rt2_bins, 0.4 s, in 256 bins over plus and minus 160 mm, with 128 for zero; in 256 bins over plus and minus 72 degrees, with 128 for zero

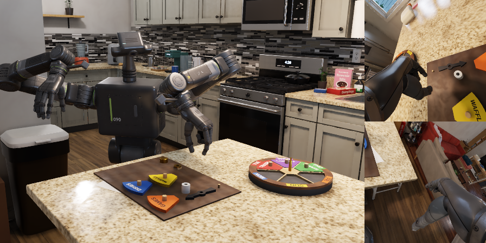R 411 -155 193, 0 0 -100, 100 0 0, 96, tips 15 -12 123, 21 106 124, 4 106 125, -13 107 122, -28 104 102. L 510 395 120, -1 0 -100, -33 -95 0, 16, tips 14 -25 124, 15 -69 126, 6 -44 74, -10 -40 66, -22 -39 59. Base. Camera 1620 566 484, -95 -19 -23, -20 98 1

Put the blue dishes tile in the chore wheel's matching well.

0 128 128 128 128 128 128 0 128 128 128 128 128 128 128 128 128 128 128 128 128 128 128 163 51 112 127 128 95 213 128 128 128 128 128 128 128 128 128 128 128 128 128 128 128 128 128 128
